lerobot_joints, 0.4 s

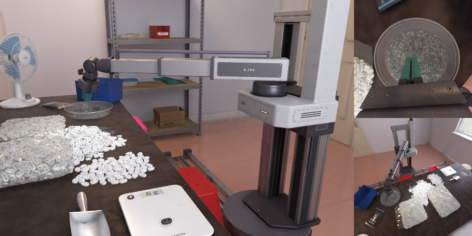R joints 30 217 211 -11 -71 30, 804 -471 802, 20 -32 -93, -85 -53 0, 2. Torso joints 501. Base. Camera 902 1098 1150, -34 -90 -29, -94 35 0
{"j1.pos": 29.9, "j2.pos": 217.1, "j3.pos": 211.3, "j4.pos": -10.9, "j5.pos": -70.8, "j6.pos": 30.2, "grip.pos": 2, "t1.pos": 501.3, "forward.pos": 0.0, "left.pos": 0.0, "turn_left.pos": 0.0}

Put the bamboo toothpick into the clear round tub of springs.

{"j1.pos": 29.9, "j2.pos": 217.2, "j3.pos": 211.4, "j4.pos": -10.8, "j5.pos": -70.8, "j6.pos": 30.2, "grip.pos": 0, "t1.pos": 479.1, "forward.pos": -0.1, "left.pos": 0.0, "turn_left.pos": 0.0}
